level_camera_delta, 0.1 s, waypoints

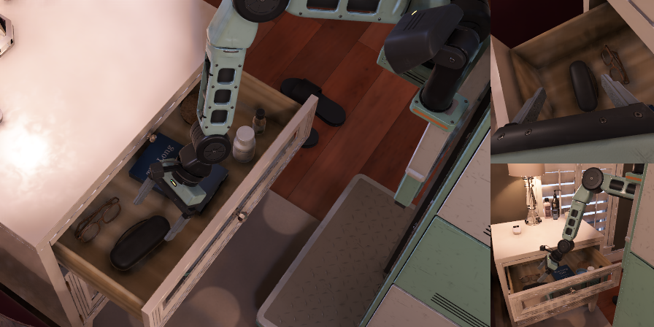R -108 1500 702, -51 75 -43, -65 -1 76, 97. Camera 2216, 5 87 49, 100 -6 0

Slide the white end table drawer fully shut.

R580430489506524500420
